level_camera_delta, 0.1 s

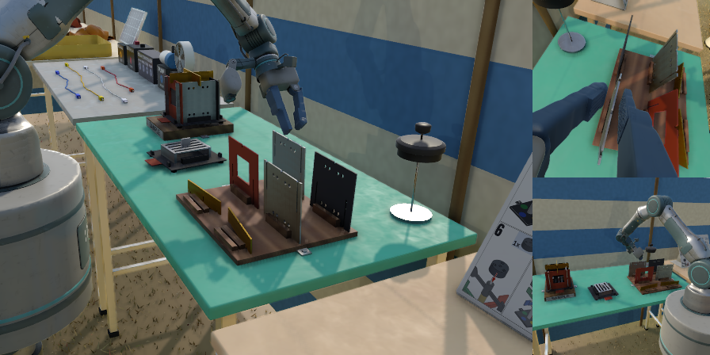R 62 347 1193, 33 75 -57, -88 3 -47, 22. Camera 1369, 1 37 93, 100 -3 0

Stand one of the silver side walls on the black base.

R502516503501499499500
